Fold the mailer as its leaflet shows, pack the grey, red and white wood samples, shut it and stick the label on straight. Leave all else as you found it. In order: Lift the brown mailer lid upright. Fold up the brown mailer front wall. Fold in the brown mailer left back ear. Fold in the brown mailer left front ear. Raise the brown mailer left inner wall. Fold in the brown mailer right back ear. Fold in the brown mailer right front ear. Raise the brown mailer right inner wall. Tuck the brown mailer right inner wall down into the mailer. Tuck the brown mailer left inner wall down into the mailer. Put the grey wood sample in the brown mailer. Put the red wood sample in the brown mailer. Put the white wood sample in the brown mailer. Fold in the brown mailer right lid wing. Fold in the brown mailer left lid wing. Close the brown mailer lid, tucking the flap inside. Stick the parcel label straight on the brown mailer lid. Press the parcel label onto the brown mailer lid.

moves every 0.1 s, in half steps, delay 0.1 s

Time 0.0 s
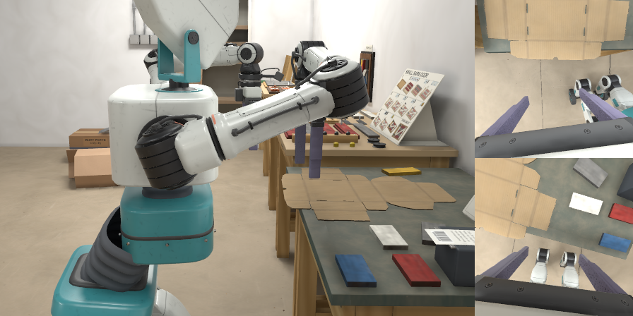C514 R538574534500600500510500401128e539519460 L508575613500600500510500401128e439518641

hold
R500496500 L500496500
R500488500e500488500 L500488500e500488500
R500474500e500474500 L500474500e500474500
R500462500e500462500 L500462500e500462500
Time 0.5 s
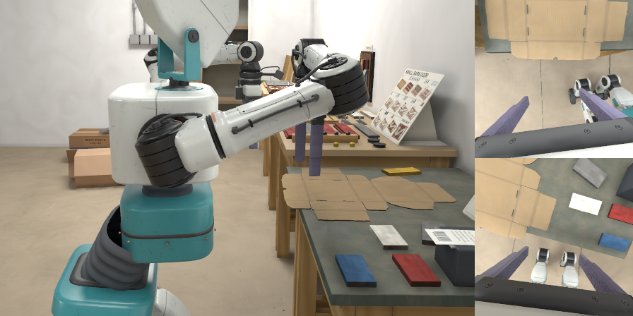C514 R538570534500600500510500401128e539516460 L508571613500600500510500401128e439515641

R500454500e500456500 L500454500e500456500
R500448500e499452501 L500448500e501452499
R500450500e499454501 L500450500e501454499
R500456500e500458500 L500456500e500458500
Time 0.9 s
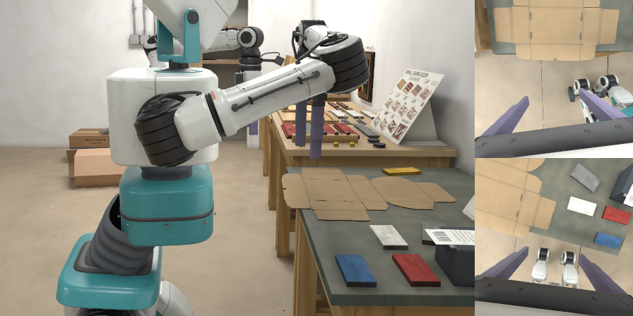C514 R538560534500600500510500401128e539506460 L508562613500600500510500401128e439505641

R500460500e500458500 L500460500e500460500
R500460500e500460500 L500460500e500460500
R500462500e500462500 L500462500e500460500
R500462500e500462500 L500462500e500460500
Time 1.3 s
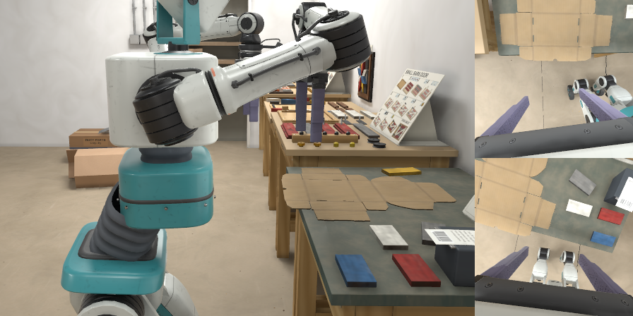C514 R538551534500600500510500401128e539497460 L508553613500600500510500401128e439496641

R500462500e500460500 L500462500e500462500
R500462500e500460500 L500462500e500462500
R500460500e500460500 L500462500e500462500
R500460500e500462500 L500462500e500460500
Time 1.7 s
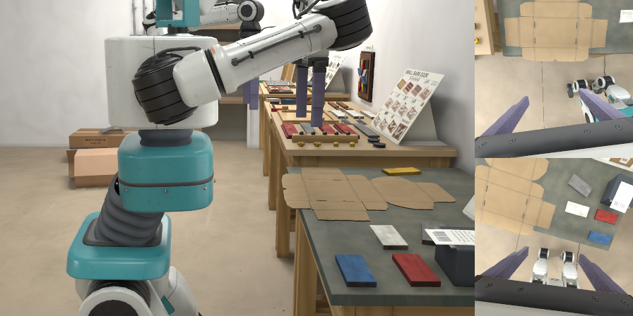C514 R538542534500600500510500401128e539488460 L508544613500600500510500401128e439487641

R500462500e500462500 L500462500e500462500
R500464500e500462500 L500462500e500462500
R500470500e501464499 L500468500e499464501
R500480500e504472498 L500480500e500472503
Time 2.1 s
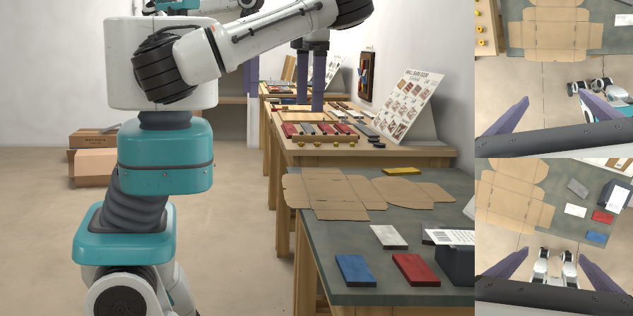C514 R538535534500600500510500401128e539480460 L508536613500600500510500401128e439479641

hold
hold
hold
hold
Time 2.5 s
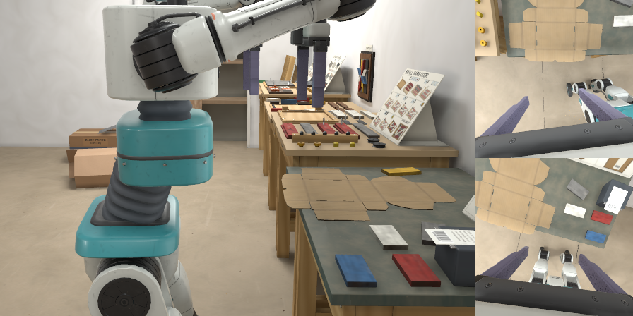C514 R538534534500600500510500401128e539478460 L508535613500600500510500401128e439478642

R500498500
hold
L504500501
L510502504501502496500
L520504504501506490500
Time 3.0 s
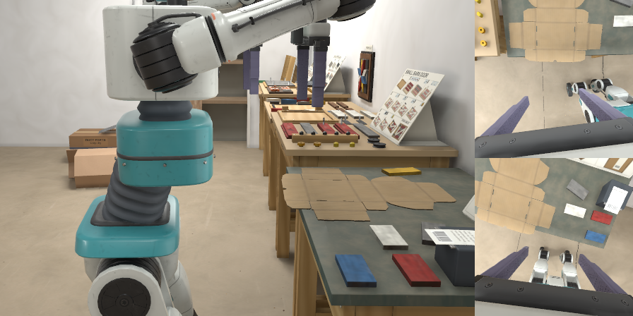C514 R538534534500600500510500401128e539478460 L508536613500600500510500401128e439478642

L532506507501510487500
L542506510502512483500
L553506512503514479500
L563506513506516476500
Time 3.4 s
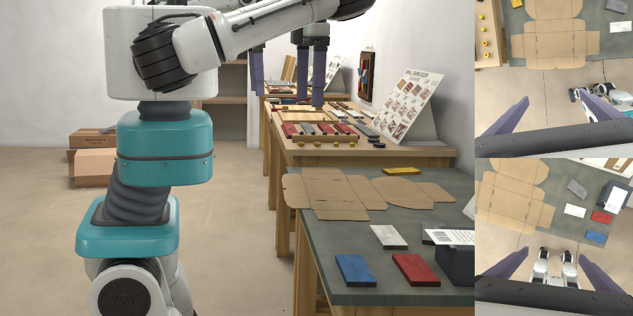C514 R538534534500600500510500401128e539478460 L516537615512599501502500400128e440482644

L573504514507520471500
L583500515509524465500
L592492514512526462500
L599486512516530461500
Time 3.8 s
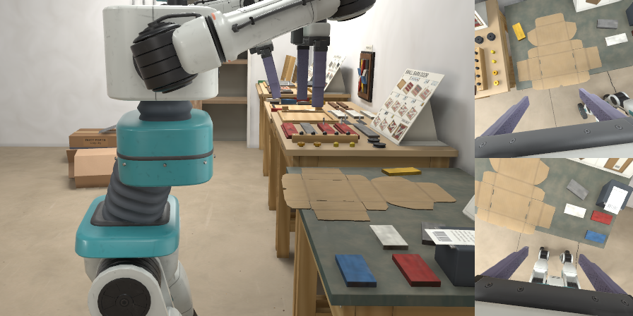C514 R538534534500600500510500401128e539478460 L533537618534594502487507401128e442489646

L605478508520532456500e518540510
L611468502523536453500e520544510
L612456495528538450500e523546510
L612446485534540447500e529544507
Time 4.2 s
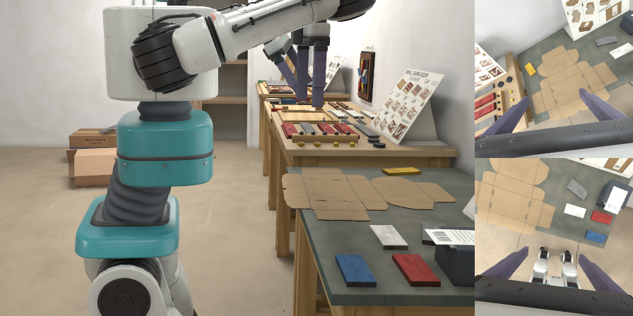C514 R538534534500600500510500401128e539478460 L559531619567575503466533412128e447499648

L610434472539542444500
L603424463543542442500
L592418456549540442500e538542502
L578422454550536443500e534532498
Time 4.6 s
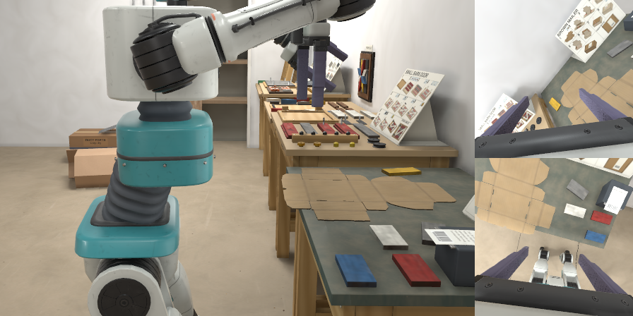C514 R538534534500600500510500401128e539478460 L578518613589546497463568436128e456509649

L564430458553532446500e525522498
L549450466555528450500
L534472471555526456500
L521498468559526461500
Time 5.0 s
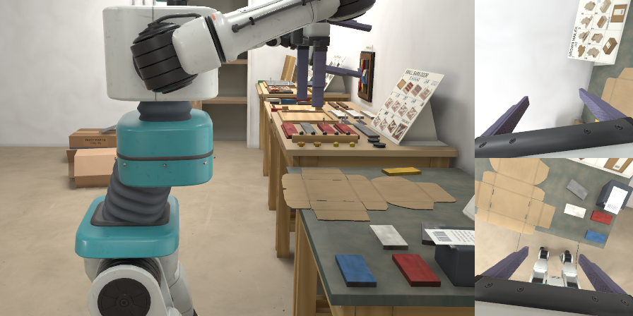C514 R538534534500600500510500401128e539478460 L592504604598509485488598483128e460514648

L510514458562528464500e501510499
L501526445566534465500e500508500
L489524434571540462500
L480520426574542459500
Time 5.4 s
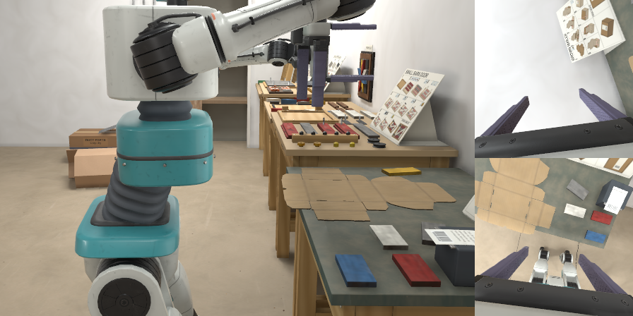C514 R538534534500600500510500401128e539478460 L593508594594496465514596525128e461516648

L473514425574544456500
L467512428575546454500
L461524436575546454500
L455540439578548454500
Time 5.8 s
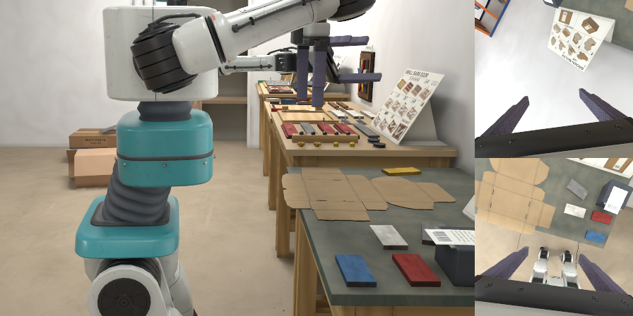C514 R538534534500600500510500401128e539478460 L586512579574496433556558559128e466518647

L450558442583552451500e538500493
L447570451586556448500e541492493
L448576465585556449500e541484493
L454578486581556454500e538480493
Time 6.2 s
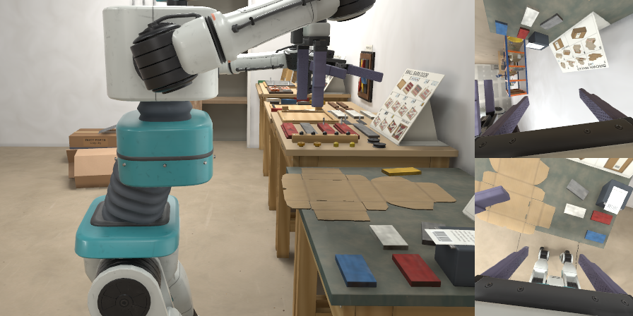C514 R538534534500600500510500401128e539478460 L576525567546522414589493546128e473517646

L458578508578554460500e535476494
L464574529574554464500e536474492
L472568547569552470500e531472492
L475558561567550476500e528470493
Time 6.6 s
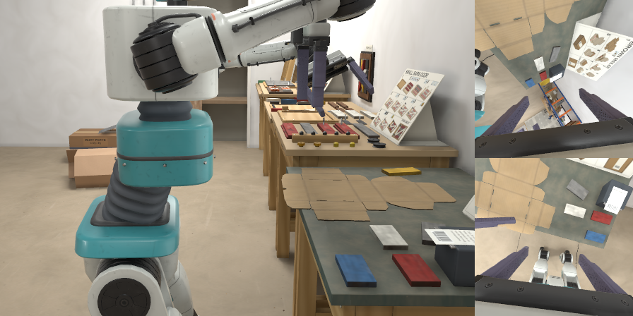C514 R538534534500600500510500401128e539478460 L567543572522564426586451484128e481512644

L479546572564548482500e525468493
L482534580559544488500e525470493
L485522583555538492500e522470490
L487510584549534496500e518472492
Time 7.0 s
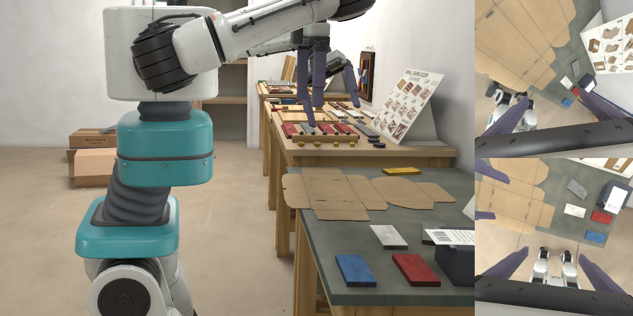C514 R538534534500600500510500401128e539478460 L563551587511587451569458442128e485505642

L487500582544530499500e511472494
L489494576540526500500e511474494
L490490569536522502500e511478494
L490486560531518504500e508476494
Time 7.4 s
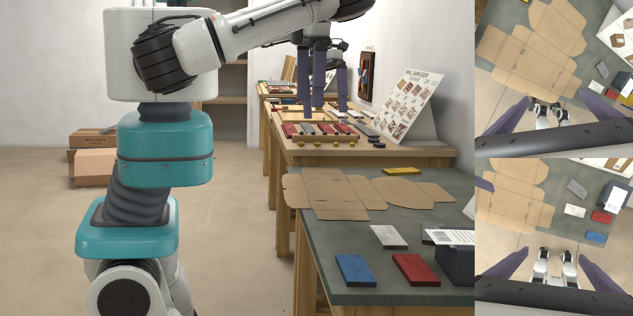C514 R538534534500600500510500401128e539478460 L560550606504598483552483416128e488499641

L490486550526514504500
L491486540520510504500
L495490530514506505500
L497492519509504502500
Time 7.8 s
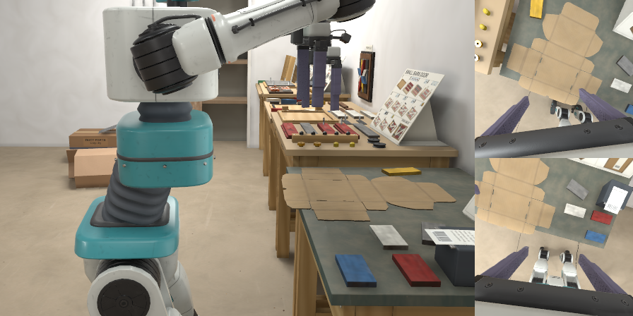C514 R538534534500600500510500401128e539479460 L558547615500600498545498411128e489497640

L498496509
hold
hold
hold
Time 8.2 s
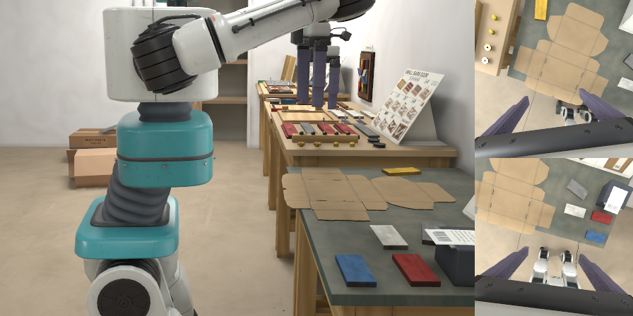C514 R538534534500600500510500401128e539479460 L558547617500600500544500410128e489496640

B500500502
B500500507
B499500515
B498500524
L499500501 B498500532
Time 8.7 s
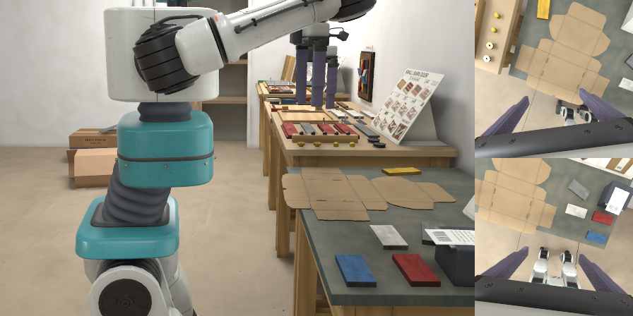C514 R537534537500600500513500401128e541479464 L555547620500600500547500412128e483496642

B498500540
L499500501 B497500548
R499500501 L499500501 B496500555
B496500560
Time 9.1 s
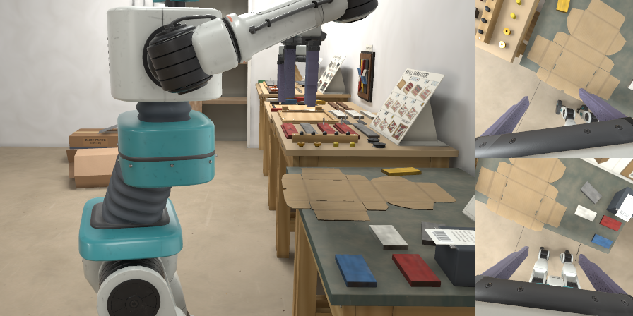C514 R531534550500600500528500404128e545479477 L535547635500600500560500420128e462496645

L498500501 B496500565
R501500502 B496499571
B496499575
B496500578
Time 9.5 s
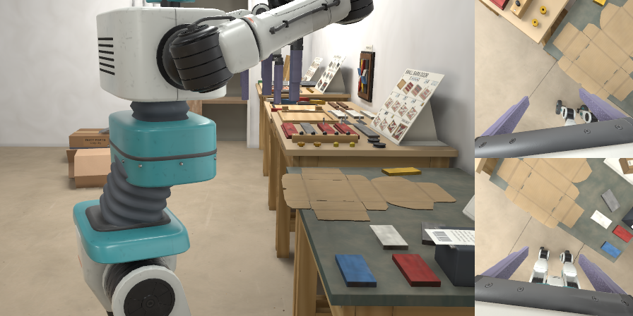C514 R520534564500600500545500411128e548479498 L509547648500600500573499432128e431496645

B495500580
L498500501501500502500 B495500581
B495499581
B495499581
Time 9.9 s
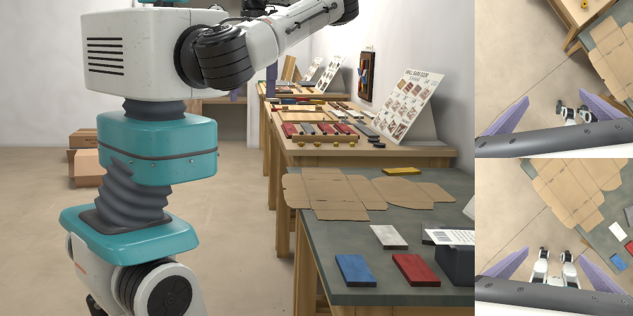C514 R500534581500600500568500427128e546479523 L466547659500600500589500455128e397496636

B495500580
B495500578
B496500574
B496500570
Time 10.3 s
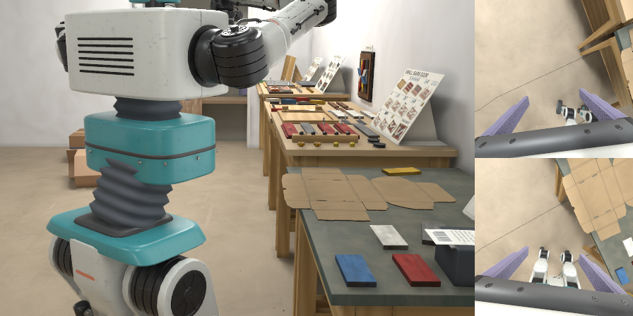C514 R482534590500600500582500443128e538479545 L433547659500600500597500474128e366496620

B496500565
L502500500 B496499560
B497499554
B497500546
